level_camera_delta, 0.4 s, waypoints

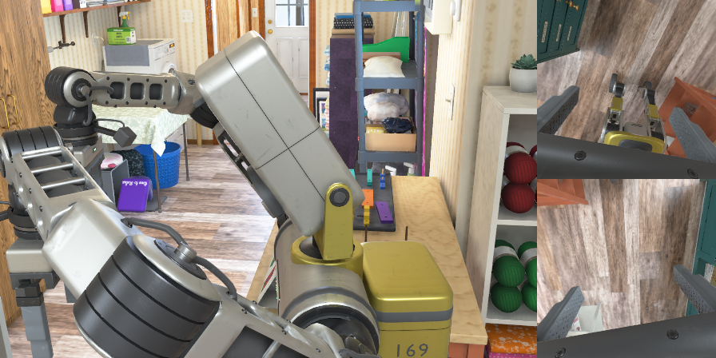R -312 371 902, 0 100 0, 1 0 -100, 110. L -265 393 613, 0 100 0, -1 0 100, 110. Base. Camera 797, -1 34 94, 100 3 0

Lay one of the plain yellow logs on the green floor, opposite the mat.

R500500501500500500500 L500500500500500500500 B552498444
